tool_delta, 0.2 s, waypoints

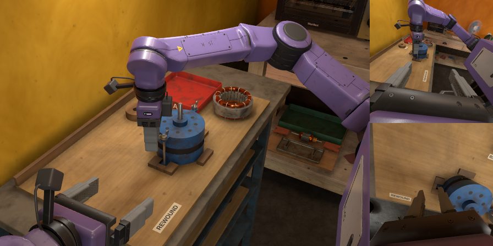R -66 568 721, 0 100 1, 5 -1 100, 35. L -98 460 437, 44 28 85, 89 -3 -46, 94. Camera 682, 1 58 81, 100 -2 0

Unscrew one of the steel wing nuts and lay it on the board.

R485489500500500500499 L500500499500500500500
